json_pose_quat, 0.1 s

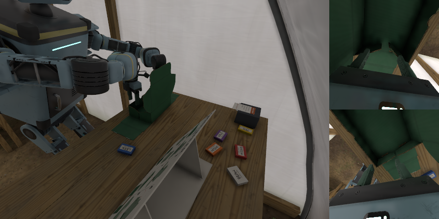R 369 89 115, -1 2 -100, 78 -62 -2, 60. L 475 273 81, 0 1 -100, -94 34 0, 79. Base. Camera 654 -601 544, -13 82 -56, 99 17 1
{"right": {"position": [0.369, 0.089, 0.115], "rotation": [0.009, -0.901, -0.433, 0.001], "gripper": 0.060}, "left": {"position": [0.475, 0.273, 0.081], "rotation": [0.003, -0.573, 0.820, 0.001], "gripper": 0.079}, "base": [0.000, 0.000, 0.000]}

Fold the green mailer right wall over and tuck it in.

{"right": {"position": [0.368, 0.066, 0.116], "rotation": [0.006, -0.934, -0.358, 0.004]}, "left": {"position": [0.474, 0.273, 0.062], "rotation": [-0.001, -0.573, 0.819, 0.000], "gripper": 0.080}}
